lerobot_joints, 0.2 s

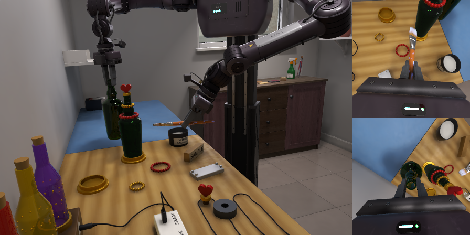R joints 99 79 -109 106 -81 -1 120, 402 -411 297, -3 0 -100, 7 100 -1, 26. L joints 56 29 -99 97 -28 -22 -108, 413 -75 155, 20 -56 -80, -90 -42 7, 10. Torso joints 930. Base. Camera 1203 327 429, -84 -47 -27, -47 88 -6
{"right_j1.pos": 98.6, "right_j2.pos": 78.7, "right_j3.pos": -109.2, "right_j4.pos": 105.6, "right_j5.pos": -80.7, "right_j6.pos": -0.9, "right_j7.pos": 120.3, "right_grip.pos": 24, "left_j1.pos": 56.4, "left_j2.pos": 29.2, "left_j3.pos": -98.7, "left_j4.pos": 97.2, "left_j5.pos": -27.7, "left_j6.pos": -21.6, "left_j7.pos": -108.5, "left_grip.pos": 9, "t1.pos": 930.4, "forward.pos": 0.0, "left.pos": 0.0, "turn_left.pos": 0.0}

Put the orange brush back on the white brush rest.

{"right_j1.pos": 99.0, "right_j2.pos": 71.5, "right_j3.pos": -110.8, "right_j4.pos": 93.3, "right_j5.pos": -79.2, "right_j6.pos": 2.2, "right_j7.pos": 107.7, "right_grip.pos": 0, "left_j1.pos": 53.0, "left_j2.pos": 32.7, "left_j3.pos": -100.7, "left_j4.pos": 94.9, "left_j5.pos": -18.1, "left_j6.pos": -23.1, "left_j7.pos": -112.9, "left_grip.pos": 0, "t1.pos": 931.7, "forward.pos": 0.0, "left.pos": 0.1, "turn_left.pos": 0.0}
